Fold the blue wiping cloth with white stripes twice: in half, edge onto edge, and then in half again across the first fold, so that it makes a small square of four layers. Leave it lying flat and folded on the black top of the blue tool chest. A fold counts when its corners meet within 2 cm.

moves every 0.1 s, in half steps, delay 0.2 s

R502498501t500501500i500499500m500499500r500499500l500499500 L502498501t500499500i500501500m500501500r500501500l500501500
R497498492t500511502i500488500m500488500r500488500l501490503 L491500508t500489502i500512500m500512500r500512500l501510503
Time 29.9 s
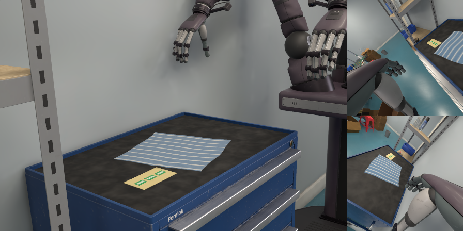C515 R518551630500600500436500423114t515476637i521609641m504609641r487610636l472611618e599469710 L592547518500600500564500577114t515524637i521391641m504391641r487390636l472389618e686476590

R485500477t500513502l501488502 L473502519t500487502l501512502
R474500457t500516501i500489500m500488500r500488500l500486501 L450504536t500484501i500511500m500512500r500512500l500514501
R463502439t500513500i500488500m500488500r500488500l500489500 L430506548t500487500i500512500m500512500r500512500l500511500
R455502427t500512500i500488500m500488500r500488500l500489500 L414508558t500488500i500512500m500512500r500512500l500511500
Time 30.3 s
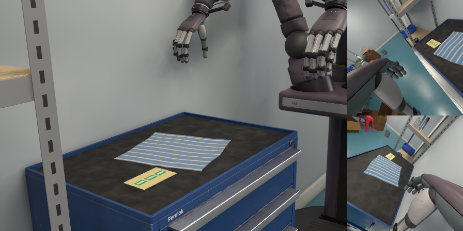C515 R516551628500600500436500423095t515488640i521598641m504598641r487599636l473599621e598469709 L589548520500600500564500577095t515512640i521402641m504402640r487401636l473401621e685476590

R448502416t500512500i500488500m500488500r500488500l500488500 L402508566t500488500i500512500m500512500r500512500l500512500
R445504411t500511500i500488500m500488500r500488500l500489500 L394508572t500489500i500512500m500512500r500512500l500511500
R442502408t500510500i500488500m500488500r500488500l500489500 L391508575t500490500i500512500m500512500r500512500l500511500
R442504408i500488500m500488500r500488500l500490500 L392510574i500512500m500512500r500512500l500510500
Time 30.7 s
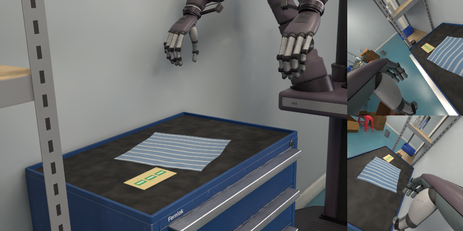C515 R508551615500600500436501423063t515504640i521582641m504583641r488583636l473583621e589471699 L574549529500600500564500577063t515496640i521418641m504418641r487417636l473417621e676477591

R442502408t500504500i500495500m500495500r500495500l500495500 L392510574t500496500i500505500m500505500r500505500l500505500
R443502407t500504500i500495500m500495500r500496500l500497500 L392508574t500496500i500505500m500505500r500505500l500503500
R443502409t500496500m500498500 L394508572t500504500m500502500l500502500
R448502416t500506499i500491498m500495499r500498500 L403508567t500494499i500509498m500505499r500502500
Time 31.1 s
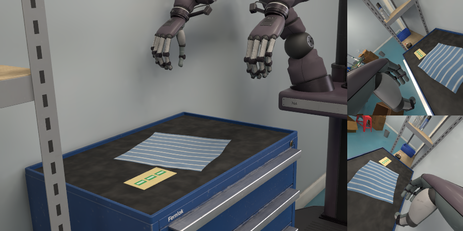C515 R497552599501600500436501423042t515513640i521570641m504570641r488571636l473572621e579477685 L555551542500600500564500577042t515487640i521430641m504430641r487429636l473428621e662482594

R453502426t500499500i500500499m500500499l500499500 L414508561499500502500t500499500i500501500m500501500
R463500439t500510499i500496499m500497499 L430506551t501488499i500504499m500503499
R472500453t500501500i500504501m500501500 L446504538t500500501i500496501m500499501
R483498470m500501501 L466502524t500501500m500499500
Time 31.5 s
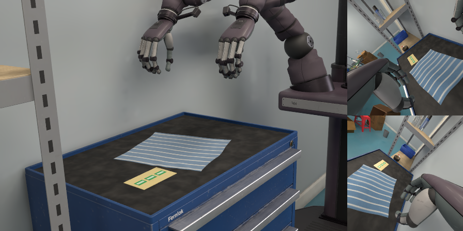C515 R489553586501600500436501423035t515516639i521564639m504566640r488569636l473571621e570487671 L539553552501600500564500577034t515484639i521436640m504434640r488432636l473429621e647489599

R493498484i500503501 L484500513
Lm500499500
hold
hold
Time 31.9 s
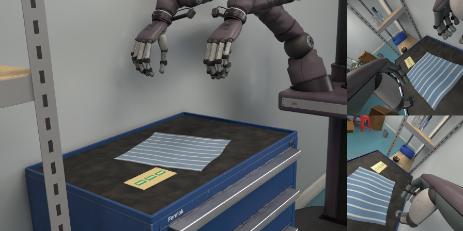C515 R484553579500600500436500423035t515517639i521567640m504568641r488568636l473571621e567493664 L531554557500600500564500577035t515483639i521433641m504433640r488432636l473429621e641494602

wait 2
L506498500
R507494501 L506496500
hold
L506496500
hold
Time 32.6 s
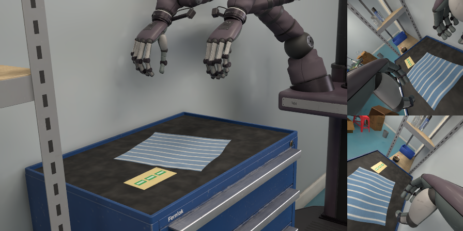C515 R485553579500600500436500423036t515517639i521567641m504568641r488568636l473571621e567493664 L531553557500600500564500577036t515483639i521433641m504433640r488432636l473429621e641494602

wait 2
R503498500
R503506500e496512499 L504504501e499512492
R503516500e496524499 L504516501e499524492
R504532501e497538497 L504534501e498540493
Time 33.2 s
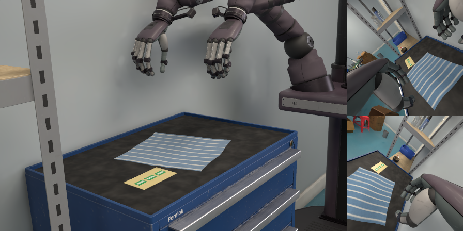C515 R485553579500600500436500423036t515517639i521567641m504568641r488568636l473571621e567492664 L532553557500600500564500577036t515483639i521433641m504433640r488432636l473429621e641494602

R504546501e498550496 L503546500e497550497
R504558501e498556496 L503558500e496556499
R503562500e497558497 L503562500e496558499
R503558500e497556497 L503558500e496556499
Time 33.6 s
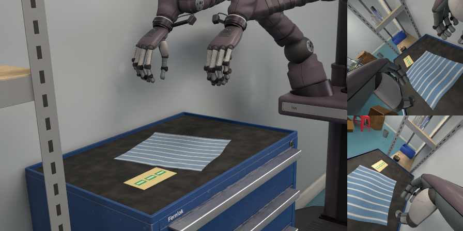C515 R485559579500600500436500423036t515517639i521567641m504568641r488568636l473571621e567497664 L532560558500600500564500577036t515483639i521433641m504433640r488432636l473429621e641499601

R502550501e497554497 L504550501e497554500
R504546501e500554497 L504546501e498554499
R504546501e500556497 L504548501e498556499
R504548501e500556497 L503550500e497558497
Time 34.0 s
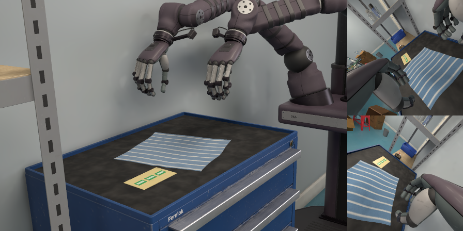C515 R485570579500600500436500423036t515517639i521567641m504568641r488568636l473571621e567506664 L532570557500600500564500577036t515483639i521433641m504433640r488432636l473429621e641508601

R503550500e497556497 L503550500e496558499
R503548500e497556497 L503550500e496556499
R503550500e497556497 L504550501e497556500
R504550501e498556496 L504550501e498556499
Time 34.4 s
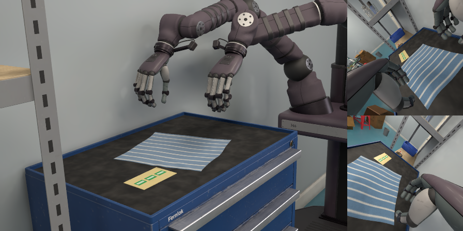C515 R485579579500600500436500423036t515517639i521567641m504568641r488568636l473571621e567515664 L532579557500600500564500577036t515483639i521433641m504433640r488432636l473429621e641517601

R504550501e500556497 L504550501e498558499
R503550500e500556497 L503552500e497558497
R502546501e497556497 L503548500e496556499
R502538501e498554496 L503538500e496554499
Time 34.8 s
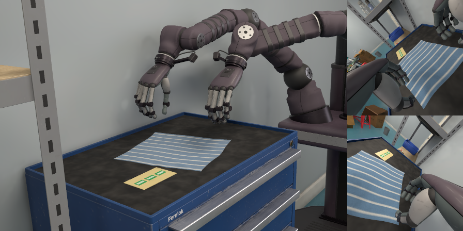C515 R485588579500600500436500423036t515517639i521567641m504568641r488568636l473571621e567524664 L532588557500600500564500577036t515483639i521433641m504433640r488432636l473429621e641526601

R502524501e500540497 L502522501e497542500
hold
R503498500 L503500500
hold
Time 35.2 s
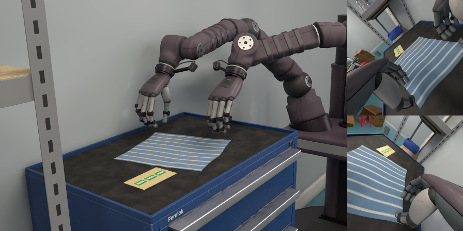C515 R485594579500600500436500423036t515517639i521567641m504568641r488568636l473571621e567533664 L532594557500600500564500577036t515483639i521433641m504433640r488432636l473429621e641535601

hold
hold
hold
R504516501 L504516501
R507532501 L504532501
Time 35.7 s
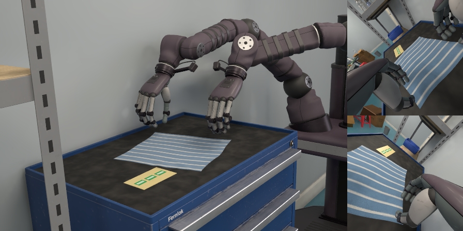C515 R485594579500600500436500423036t515517639i521567641m504568641r488568636l473571621e567534664 L532594557500600500564500577036t515483639i521433641m504433640r488432636l473429621e641535601

R507546501 L504546501
R504544501 L503544503
R504536501 L503536503
R502526501 L502526501
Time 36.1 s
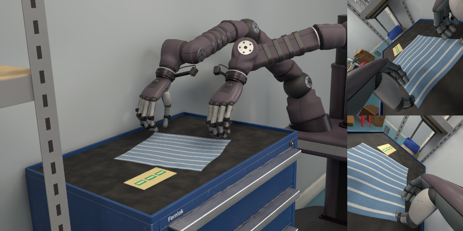C515 R485599579500600500436500423036t515517639i521567641m504568641r488568636l473571621e567534664 L532599557500600500564500577036t515483639i521433641m504433640r488432636l473429621e641536601

R503518500 L503518500
R503512500 L503512500
hold
Rt500500501
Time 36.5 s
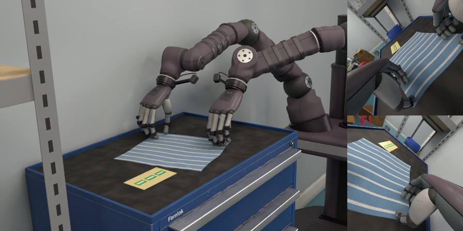C515 R485604579500600500436500423036t515516639i521567641m504567640r488568636l473571621e567534664 L532604558500600500564500577036t515484639i521433641m504433640r488432636l473429621e641536601

Ri500501500 Lt500500501
hold
hold
R516506509 L513508503
R530504518 L525504508
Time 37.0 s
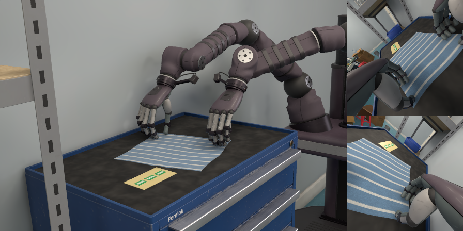C515 R485604579500600500436500423036t515517640i521567640m504567640r488568636l473571621e566535664 L532604558500600500564500577036t515483640i521433641m504433640r488432636l473429621e640536600

R549502529 L541504517
R561502536t500497500 L553504521t499503500
R571502543 L559504524
R574502545t500496500 L563504525t499504500
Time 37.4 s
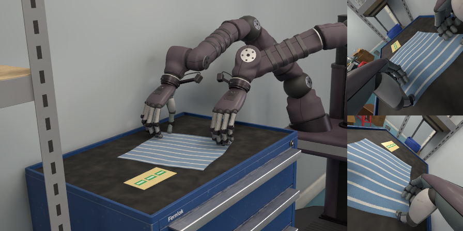C515 R490604582500600500436500423034t515519640i521568640m504568641r488568636l473571621e569531666 L536604559500600500564500577034t516481640i521432641m504433640r488432636l473429621e643533601

R577502545 L564504523
R577502545 L566504525t499503501
R577502545 L566504525
R579502546t501498501 L566504525
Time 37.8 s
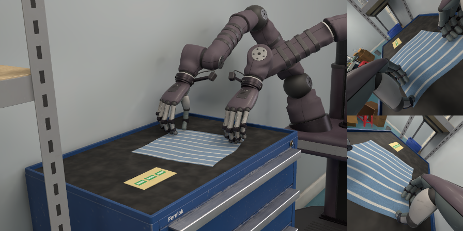C515 R502604589500600500436500423036t515517639i521568640m504568641r488568636l473571621e577522675 L545604563500600500564501577036t515483639i521432641m504433640r488432636l473429621e652525603

R577502548 L564504526
R576502547 L564506523t499503500
R573502544 L563506525
R568504540 L557506522
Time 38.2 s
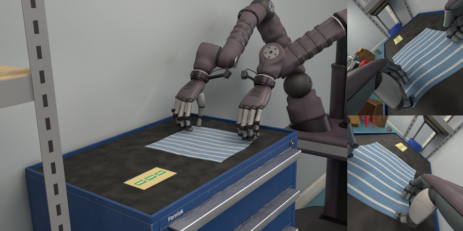C515 R513604596500600500436500423036t515517640i521568640m504568641r488568636l473571621e585515683 L555604567500600500564501577036t515483640i521432641m504433640r488432636l473429621e660519605

R559504535 L550504519
R548500527 L539502515
R530484518t500497500 L526484509
R512464505 L511466499
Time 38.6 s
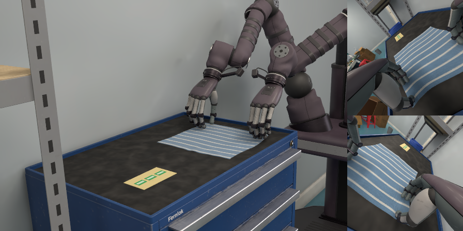C515 R524604603500600500436500423036t515517640i521568640m504568641r488568636l473571621e591512692 L564604571499600500564501577036t515484639i521432641m504433640r488432636l473429621e668514607

R486448483t499499500 L488448480t500501500
R464444462t500502500 L467444459t501499500
R441460439t500502500 L447458436t501498500
R429472423 L433472419
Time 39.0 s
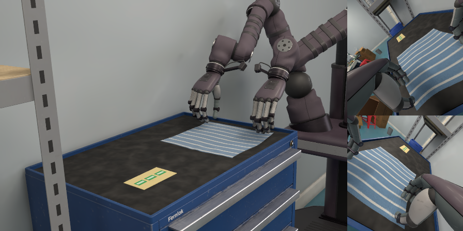C515 R526598603500600500436500423038t515514640i521568640m504568641r488568636l473571621e593511696 L566598570500600500564500577038t514486640i521432641m504433640r488432636l473429621e672513608

R418484417 L426486408
R417490413 L424490404
R415494414 L423494405
R418494414 L426494408
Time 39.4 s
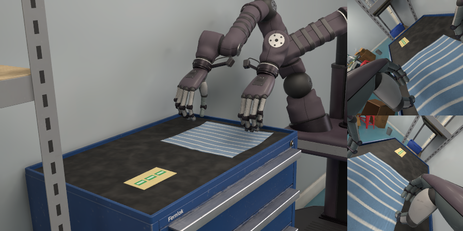C515 R513593590500600500436501423037t515516640i521568640m504568641r488568636l473571621e587514683 L554594556500600500564500577037t515484640i521432641m504433640r488432636l473429621e662519603

R424496422 L430494416
R434496430 L439494424
R446496443 L450496439
R458496456 L462498452
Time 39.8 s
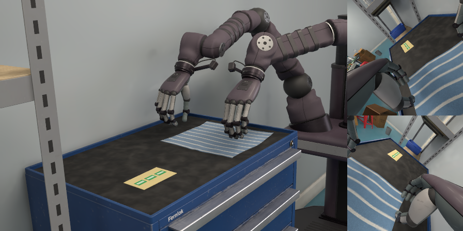C515 R499593576501600501436501423037t515516640i521568640m504568641r488568636l473571621e577524667 L541593540501600500564500577037t515484640i521432641m504433640r488432636l473429621e647532595

R475496474 L479498469
hold
hold
hold
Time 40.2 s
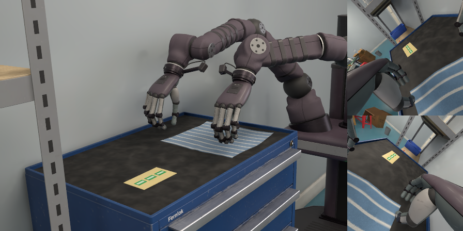C515 R492593569501600500436501423037t515516640i521568640m504568641r488568636l473571621e571534657 L534593532500600500564500577037t515484640i521432641m504433640r488432636l473429621e637546592

hold
R503518503500498500500 L506516505500498500500
R506536505500496500500 L508534509500496500500
R505550507 L508550509500496500500
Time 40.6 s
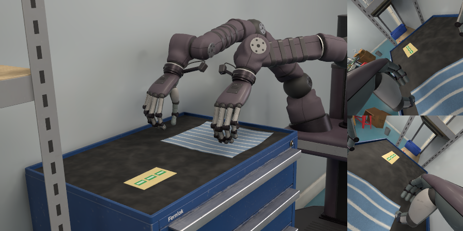C515 R492593569500600500436500423037t515516640i521568640m504568641r488568636l473571621e571534657 L534593532500600500564500577037t515484640i521432641m504433640r488432636l473429621e636547592

R505550504 L505550507
R503540503 L506540502e505502491
R503530500 L503528503e502504491
R502516501 L504518501
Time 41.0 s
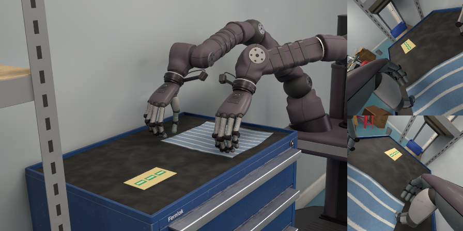C515 R492600569500600500438500422037t515516640i521568640m504568641r488568636l473571621e571534657 L535600533500600500562500578037t515484640i521432641m504433640r488432636l473429621e638545592

R503510500 L502510501
L503506500
Rt500501500 L503506500
hold
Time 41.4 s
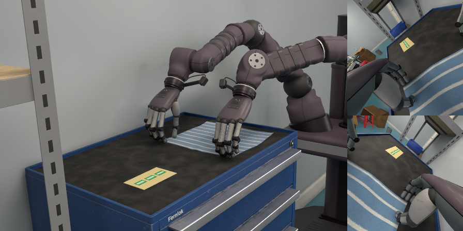C515 R492604569500600500438500422037t515516640i521568640m504568641r488568636l473571621e570535657 L535604534500600500562500578036t515484640i521432641m504433640r488432636l473429621e638545591

hold
R503504503t500505500i500495500m500495500r500495500l500495500 L503504503t500495500i500505500m500505500r500505500l500505500
R506504505 L505504504
R508502506t500505500i500495500m500495500r500495500l500495500 L505504507i500505500m500505500r500505500l500505500
R509502505t500505500i500495500m500495500r500495500l500495500 L506504508t500496500i500505500m500505500r500505500l500505500
R509502505t500504500i500495500m500495500r500495500l500495500 L506504508t500496500i500505500m500505500r500505500l500505500
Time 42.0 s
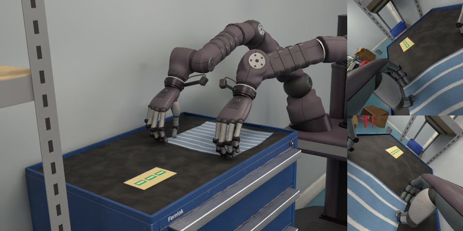C515 R492604570500600500438501422031t515518640i521564641m504564641r488564636l473567621e570535657 L535604534500600500562500578030t515481640i521436641m504436641r488436636l473433621e638545591

R509502505t500504500i500495500m500495500r500495500l500495500 L506504508t501496500i500506500m500505500r500505500l500505500
R510504506t500505500i500495500m500495500r500495500l500494500 L506504508t501496500i500506500m500505500r500505500l500505500
R510504506t500504500i500495500m500495500r500495500l500494500 L506504508t501496500i500506500m500505500r500505500l500505500
R510502506t501504500i500495500m500495500r500495500l500494500 L506504508t500496500i500506500m500505500r500505500l500505500
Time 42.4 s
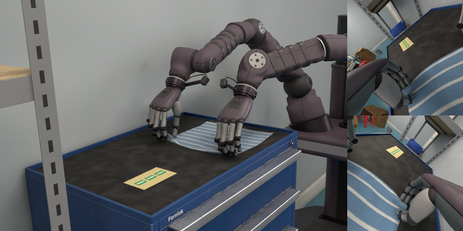C515 R493604570500600500438500422020t515523640i521558641m504558641r488558636l473561621e571533658 L535604535500600500562500578019t514477639i521442641m504443641r488442636l473440621e639543592

R509502505t501504500i500495500m500495500r500495500l500494500 L505504510t500496501i500506500m500505500r500505500l500506500
R509502505t501504500i500495500m500495500r500495500l500494500 L507504511t501496501i500506500m500505500r500505500l500506500
R509502505t501504501i500495500m500494500r500495500l500494500 L507504511t501495500i500506500m500505500r500505500l500506500
R509502505t501504501i500494500m500494500r500495500l500494500 L506504508t501495500i500506500m500505500r500505500l500506500
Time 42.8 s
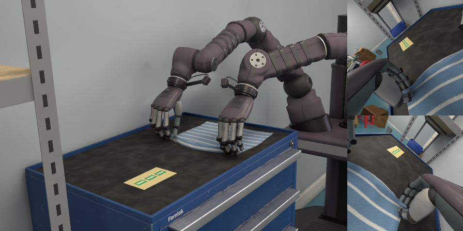C515 R495604571500600500438500422008t514529639i521551641m504551641r487552636l473553621e572532659 L536604536500600500562500578007t514472639i521450641m504449641r487449636l473446621e640542592

R509504505t500504500i500494499m500494499r500495500 L505504507t501495500m500505500r500505500l500505500
Rt500506500i500494499m500495499r500495500 Lt501494500m500505500r500504500
R507502504t500504499i499497499m500498499 L505504507t501495499i499505498m500502499
R507490504t501508498i499494498m500496498 L505492507t501490497i499507497m500503498
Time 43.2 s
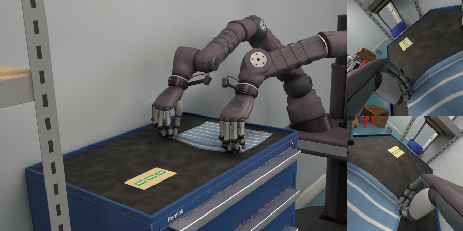C515 R495603572500600500438500422000t515532640i522547642m504546642r487545636l473545621e572531660 L537604537500600500562500578000t514468640i522455642m504455641r487455636l473454621e641540593

R509476508t501513496i498492496m501494497 L508476509t502486496i498509496m500505497
R515456516t501515496i499491496 L514456517t502485496i498509496
R523440525 L522440527
R533438536m500494497 L533438539
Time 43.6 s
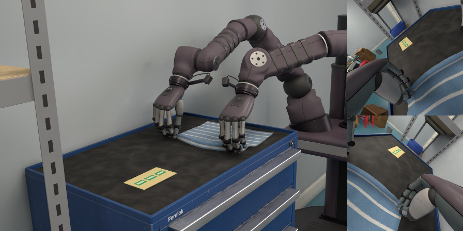C515 R496603573500600500438500422000t515532640i521546642m504545642r487542636l473545621e573530661 L537603538500600500562500578000t514468640i522455642m504455641r487457636l473455621e642540593

R538442545e523462554 L541442548
R544450553 L545452555
R547460556 L547460556
R544472553 L544472553
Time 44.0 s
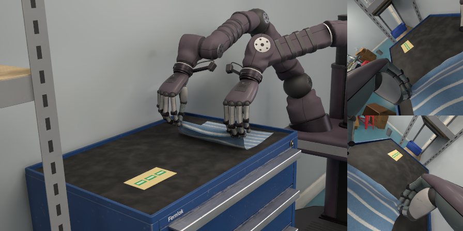C515 R500593578500600500438500422000t515533640i522546642m504545642r487542636l473545621e577524668 L541593544500600500562500578000t514467641i521455642m503455641r487457636l473455621e647532596

R539482544 L538482545
R525490529 L525490529
L514496515
hold
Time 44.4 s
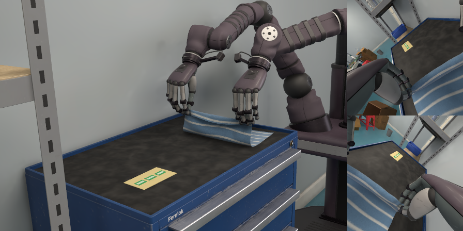C515 R508587587500600500438500422000t515533640i522546642m504545642r487542636l473545621e582518678 L549588553500600499562500578000t514467641i521455642m503455641r487457636l473455621e656523601

hold
hold
R517498520 L516498519
R533500539 L531500537
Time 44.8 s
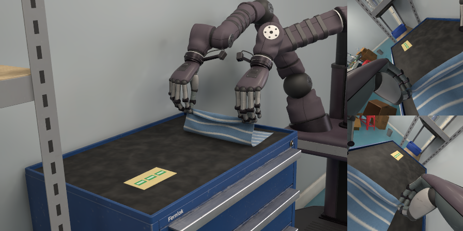C515 R509587589500600500438500422000t515533640i522546642m504545642r487542636l473545621e583517680 L550587554500600500562500578000t514467641i521455642m503455641r487457636l473455621e657522602

R550508561 L549508560
R556518569 L556520569
R553538567 L553538564
R547550556 L545550555e534482513
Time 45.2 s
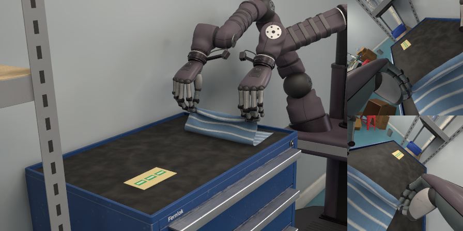C515 R513587594500600500438500422000t515533640i522546642m504545642r487542636l473545621e586514685 L554588560500600500562500578000t514467641i521455642m503455641r487457636l473455621e662519604

R534552540 L531552537
R523546525 L522548524
R512530513 L511530512
hold
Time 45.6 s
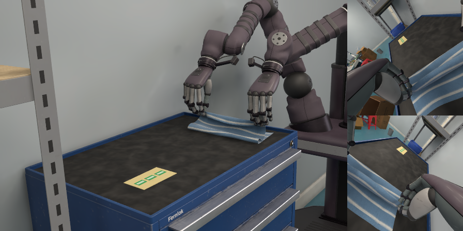C515 R521595604500600500438500422000t515533640i522546642m504545642r487542636l473545621e591512695 L562595569500600499562500578000t514467641i521455642m503455641r487457636l473455621e669515607

L503502503
hold
hold
R504498501 L504498501
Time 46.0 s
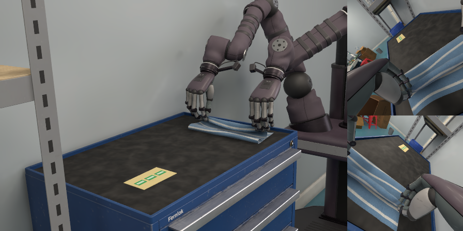C515 R522599606500600500438500422000t515533640i522546642m504545642r487542636l473545621e591512696 L563599571500600500562500578000t514467641i521455642m503455641r487457636l473455621e669514607

R505500504t501510497i498496497m500498498r500504500l499504500 L506500502t502490497i499505497m501501498r500497500l499496500
R506502505504500498500t500499499i499506499m500508499r500508499l500508500 L506502505505498497500t501501498i500494498m500491499r499488500l500492500
R505502507508500494500t500491499i499515500m500510498r500514500l500519500 L506502505509498492500t501510499i500485500m500488499r499483501l500481500
R508502506515500489500t500487500i499515500m501512499r500517500l501513500 L508502506515500489500t501513500i500485499m500487499r501489499l501487500
R511502509516498487500i500510499m500511500 L509502511516500487500i500489499m500490500r501491499
